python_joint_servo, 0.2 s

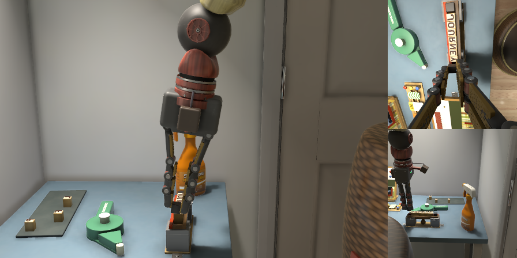R joints 22 -11 67 96 3 19 -100, 447 -163 101, 15 -5 -99, -95 26 -16, 15. Torso joints 127. Base. Camera 542 492 381, -18 -95 -24, -98 19 -1
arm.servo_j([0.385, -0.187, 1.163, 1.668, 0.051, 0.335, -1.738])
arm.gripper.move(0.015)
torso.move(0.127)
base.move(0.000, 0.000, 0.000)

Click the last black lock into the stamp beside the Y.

arm.servo_j([0.390, -0.194, 1.168, 1.674, 0.083, 0.329, -1.806])
arm.gripper.move(0.000)
